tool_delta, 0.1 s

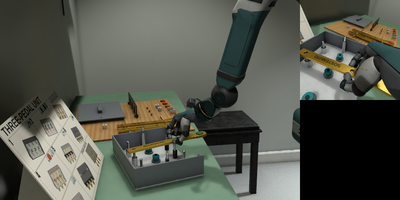R 50 419 996, -48 86 -17, -36 -1 93, 9, tips 18 30 107, 18 62 108, 7 45 63. Base. Camera 1261, -1 27 96, 100 4 0

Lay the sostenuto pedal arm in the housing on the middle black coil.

R497499506500500500491t501509496i502489495m500500500 B500500500
